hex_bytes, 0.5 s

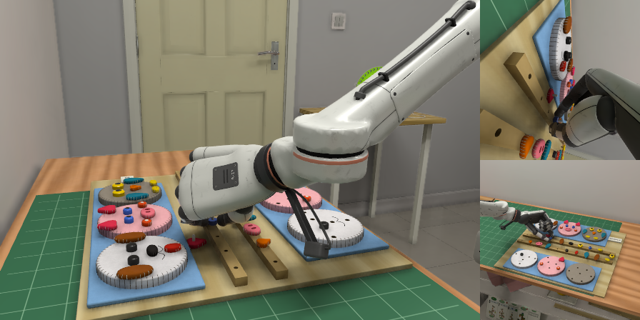R -42 281 647, -6 61 79, -100 0 -8, 1, tips 21 51 177, 22 85 178, 9 61 101, -14 57 90, -30 55 81. Base. Camera 321, 0 26 96, 100 -1 0

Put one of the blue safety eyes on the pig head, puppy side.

71F7FD74E8167FC80EFFF8008008008008008008018067EF7F58097E4800800800800800800
